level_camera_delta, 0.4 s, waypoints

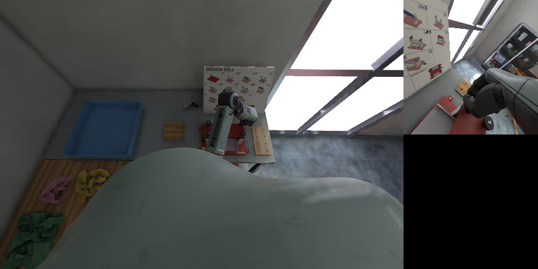R 232 751 459, 0 100 1, 100 0 9, 0, tips 35 61 140, 30 67 148, 7 71 149, -13 51 68. Base. Camera 1699, 0 89 45, 100 0 0

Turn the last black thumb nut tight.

R494497494499502500500t491501501i499493498m499489496r500499500
